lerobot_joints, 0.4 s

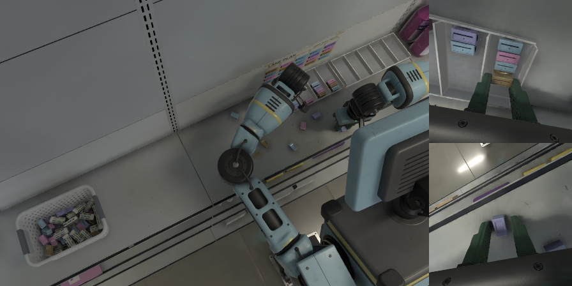R joints 135 36 -102 122 -75 82 97, 391 -122 1016, 0 0 -100, 24 97 0, 31. L joints 119 15 -84 80 -96 93 -114, 574 43 1031, 18 0 -98, -2 100 0, 28. Torso joints 430. Base. Camera 177 484 2136, 30 -16 -94, -44 -90 1
{"right_j1.pos": 134.8, "right_j2.pos": 35.5, "right_j3.pos": -101.8, "right_j4.pos": 122.0, "right_j5.pos": -75.3, "right_j6.pos": 81.8, "right_j7.pos": 97.4, "right_grip.pos": 28, "left_j1.pos": 118.5, "left_j2.pos": 14.8, "left_j3.pos": -84.1, "left_j4.pos": 80.2, "left_j5.pos": -96.3, "left_j6.pos": 93.4, "left_j7.pos": -113.9, "left_grip.pos": 25, "t1.pos": 430.4, "forward.pos": 0.0, "left.pos": 0.0, "turn_left.pos": 0.0}

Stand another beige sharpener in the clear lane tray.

{"right_j1.pos": 134.7, "right_j2.pos": 35.6, "right_j3.pos": -101.9, "right_j4.pos": 122.0, "right_j5.pos": -75.5, "right_j6.pos": 81.7, "right_j7.pos": 97.4, "right_grip.pos": 28, "left_j1.pos": 117.6, "left_j2.pos": 15.1, "left_j3.pos": -84.6, "left_j4.pos": 80.9, "left_j5.pos": -97.1, "left_j6.pos": 92.6, "left_j7.pos": -113.4, "left_grip.pos": 21, "t1.pos": 430.4, "forward.pos": 0.0, "left.pos": 0.2, "turn_left.pos": 0.0}
